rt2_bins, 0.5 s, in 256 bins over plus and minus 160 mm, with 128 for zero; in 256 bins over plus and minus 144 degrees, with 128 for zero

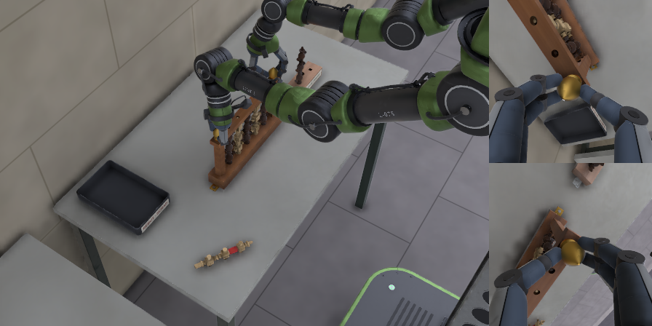R 696 -137 219, -20 -17 -96, -73 -64 26, 19, tips 0 -18 144, 12 17 146, -12 19 147. L 688 144 221, 20 -17 -97, -75 61 -26, 18, tips 0 18 143, 12 -18 146, -12 -17 145. Base. Camera 9 1022 1481, 35 -52 -78, -83 -56 0

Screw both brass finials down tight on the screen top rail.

0 129 127 128 128 128 114 249 128 126 129 128 129 129 128 128 128 128 129 128 128 128 119 247 128 128 129 128 129 127 128 128 128 128 128 128
